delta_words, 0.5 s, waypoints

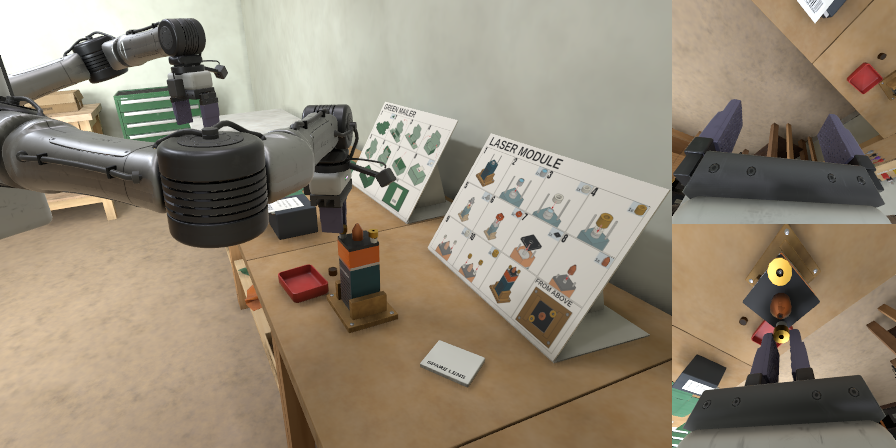R -22 316 722, 0 100 0, -24 0 -97, 17. L -325 165 999, 0 100 0, 78 0 -63, 94. Base. Camera 495, -2 40 91, 100 6 0

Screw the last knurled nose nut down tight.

R right 11 away 11 cw 63 close 6 L right 0 B500500500
